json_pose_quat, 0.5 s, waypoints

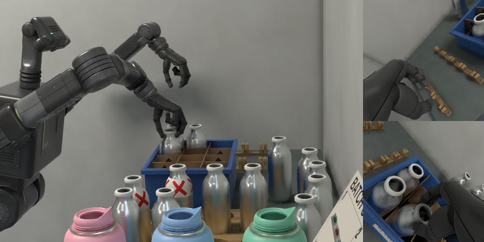R 477 80 951, 3 -1 -100, 97 26 2, 30, tips 16 23 124, 24 67 125, 6 67 125, -10 42 56, -22 42 51. L 449 441 1053, 0 0 -100, -96 26 0, 26, tips 15 -27 124, 21 -68 126, 4 -67 125, -9 -33 67, -20 -33 62. Base. Camera 778 -1748 1384, -14 97 -21, 99 13 -5
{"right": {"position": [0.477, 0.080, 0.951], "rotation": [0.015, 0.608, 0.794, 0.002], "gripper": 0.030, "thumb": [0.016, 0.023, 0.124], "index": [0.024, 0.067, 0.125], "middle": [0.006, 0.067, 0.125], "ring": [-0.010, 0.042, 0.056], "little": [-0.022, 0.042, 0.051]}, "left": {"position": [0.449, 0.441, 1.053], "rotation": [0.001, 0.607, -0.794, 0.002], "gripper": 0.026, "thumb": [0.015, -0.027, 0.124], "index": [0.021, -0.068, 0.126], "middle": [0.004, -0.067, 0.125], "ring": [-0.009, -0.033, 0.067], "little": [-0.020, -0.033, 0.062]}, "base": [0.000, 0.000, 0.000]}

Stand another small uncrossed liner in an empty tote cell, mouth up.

{"right": {"position": [0.478, 0.079, 0.953], "gripper": 0.015, "thumb": [0.014, 0.024, 0.123], "index": [0.023, 0.065, 0.124], "middle": [0.007, 0.065, 0.124], "ring": [-0.010, 0.043, 0.056]}, "left": {"position": [0.450, 0.441, 1.053], "gripper": 0.025, "thumb": [0.016, -0.028, 0.124], "middle": [0.004, -0.066, 0.124], "ring": [-0.010, -0.033, 0.068], "little": [-0.020, -0.034, 0.063]}}
